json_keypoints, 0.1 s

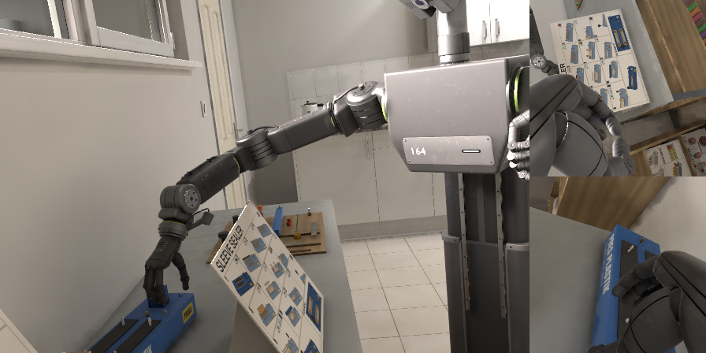R 596 -403 129, -6 12 -99, 99 10 -5, 52, tips 12 7 105, 18 71 106, 3 72 105, -10 72 102, -22 72 93. L 474 269 367, 57 -2 -82, 33 92 21, 0, tips 15 -31 90, 16 -48 92, 5 -37 63, -9 -34 56, -18 -33 50. Base. Camera 1163 448 535, -71 -68 -18, -67 73 -13
{"right": {"points": [603.0, -417.2, 247.7, 560.2, -406.4, 130.5, 631.4, -399.2, 127.1], "thumb": [12.2, 7.3, 104.7], "index": [17.5, 71.5, 105.5], "middle": [3.4, 71.6, 105.2], "ring": [-10.3, 72.1, 102.3], "little": [-22.1, 71.5, 92.6]}, "left": {"points": [404.8, 271.2, 465.1, 476.9, 277.8, 368.9, 470.3, 259.4, 364.7], "thumb": [14.5, -31.1, 90.5], "index": [15.7, -48.1, 91.8], "middle": [5.5, -36.9, 62.7], "ring": [-8.5, -34.2, 55.5], "little": [-18.0, -33.2, 49.6]}, "base": [0.0, 0.0, 0.000]}

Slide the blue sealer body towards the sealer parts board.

{"right": {"points": [585.4, -448.8, 246.8, 548.1, -456.0, 127.4, 617.7, -438.6, 126.2], "thumb": [12.2, 7.4, 104.7], "index": [17.5, 72.0, 105.5], "middle": [3.4, 71.8, 105.2], "ring": [-10.3, 72.3, 102.3], "little": [-23.4, 75.2, 91.0]}, "left": {"points": [404.4, 271.2, 465.1, 476.8, 278.1, 369.0, 469.9, 259.3, 364.7], "thumb": [14.5, -31.2, 90.4], "index": [14.8, -48.1, 91.8], "middle": [5.5, -37.1, 62.7], "ring": [-8.4, -33.6, 55.2], "little": [-18.2, -33.1, 50.3]}, "base": [-0.1, -0.1, 0.000]}
